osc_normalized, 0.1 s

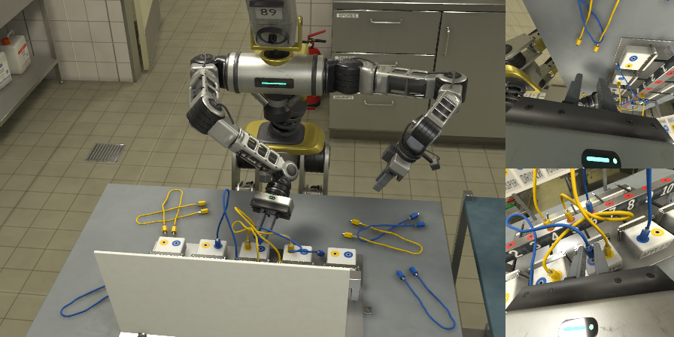R 501 6 89, 89 -22 -40, -25 -97 0, 15. L 378 320 200, -9 -48 -87, 98 -18 0, 28. Base. Camera 1820 221 1240, -81 -14 -57, -15 99 -4

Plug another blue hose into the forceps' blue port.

[0.000, 0.002, -0.016, 0.000, 0.000, 0.000, 1.00, 0.000, 0.000, 0.000, 0.000, 0.000, 0.000, 0.50, 0.000, 0.000, 0.000]
